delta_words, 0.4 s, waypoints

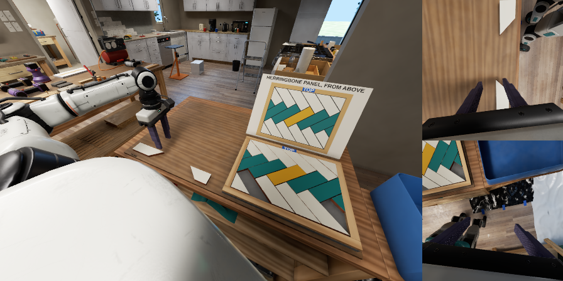R 402 242 -102, 0 100 0, 70 0 -72, 128. L -205 413 458, 1 100 0, -32 0 -95, 58. Base. Head 46 42. Camera 495, 0 67 74, 100 0 0

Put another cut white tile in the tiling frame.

R right 0 tipaway 0 L left 78 down 40 near 2 cw 7 tipleft 1 B500500500
